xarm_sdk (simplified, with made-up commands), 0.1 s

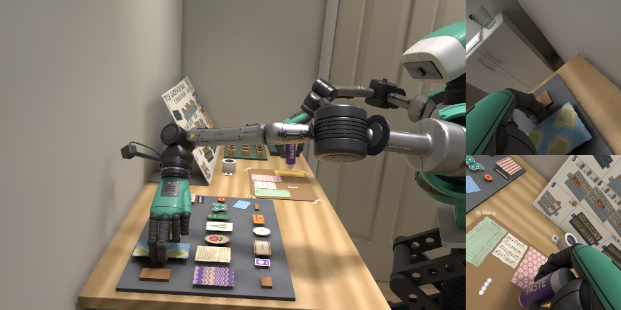R 516 -77 94, -8 -3 -100, 92 39 -9, 24, tips 15 26 124, 23 65 125, 6 64 124, -10 43 56, -22 42 51. L 607 519 30, -2 0 -100, 38 -92 0, 57, tips 15 -10 125, 24 -83 125, 6 -82 125, -10 -41 64, -22 -39 57. Base. Camera 220 1129 440, 36 -89 -28, -92 -39 6
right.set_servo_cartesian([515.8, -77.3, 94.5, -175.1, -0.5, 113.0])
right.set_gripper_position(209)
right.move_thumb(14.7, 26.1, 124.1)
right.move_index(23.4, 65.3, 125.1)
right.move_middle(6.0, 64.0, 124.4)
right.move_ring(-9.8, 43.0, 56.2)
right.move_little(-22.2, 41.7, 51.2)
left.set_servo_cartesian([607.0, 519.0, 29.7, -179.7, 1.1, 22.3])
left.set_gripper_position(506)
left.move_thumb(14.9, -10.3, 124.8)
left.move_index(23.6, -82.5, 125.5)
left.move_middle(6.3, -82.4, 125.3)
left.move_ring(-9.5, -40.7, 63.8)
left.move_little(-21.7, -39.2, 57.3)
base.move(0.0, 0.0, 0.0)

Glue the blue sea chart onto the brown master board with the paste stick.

right.set_servo_cartesian([515.7, -77.3, 94.7, -175.1, -0.5, 113.0])
right.set_gripper_position(78)
right.move_thumb(16.1, 41.3, 120.0)
right.move_index(22.6, 55.4, 122.3)
right.move_middle(5.9, 58.8, 122.6)
right.move_ring(-9.9, 42.4, 55.8)
right.move_little(-21.9, 41.8, 51.3)
left.set_servo_cartesian([606.0, 518.5, 41.2, -179.7, 1.1, 22.4])
left.set_gripper_position(487)
left.move_thumb(14.8, -11.4, 124.8)
left.move_index(23.6, -81.9, 125.4)
left.move_middle(6.4, -82.3, 125.2)
left.move_ring(-9.5, -40.8, 64.0)
left.move_little(-21.5, -39.2, 57.4)
